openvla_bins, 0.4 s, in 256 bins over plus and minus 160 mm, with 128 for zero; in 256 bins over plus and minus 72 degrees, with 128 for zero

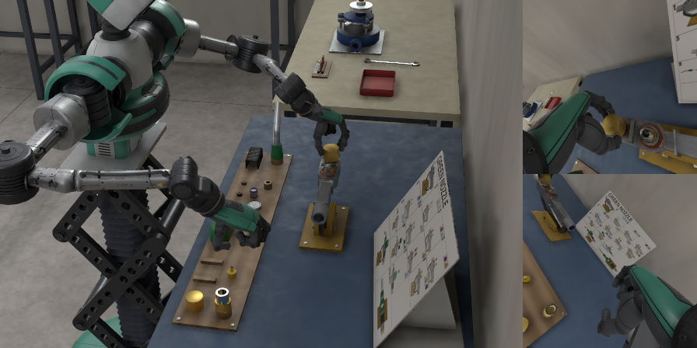R -40 152 1509, 3 85 52, 97 -15 18, 27, tips 16 17 107, 16 76 107, 6 44 74, -10 40 66, -21 39 60. L 184 -68 1961, 7 86 50, -89 28 -36, 41, tips 15 -19 124, 24 -74 126, 6 -74 125, -10 -41 66, -22 -39 60. Base. Camera 1969, -3 -85 -53

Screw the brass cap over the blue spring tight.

128 128 128 128 128 128 73 128 128 128 128 128 128 128 128 128 128 128 128 128 128 128 128 128 128 129 164 150 57 128 128 128 128 129 128 128 129 128 128 128 128 128 128 128 128 128 128
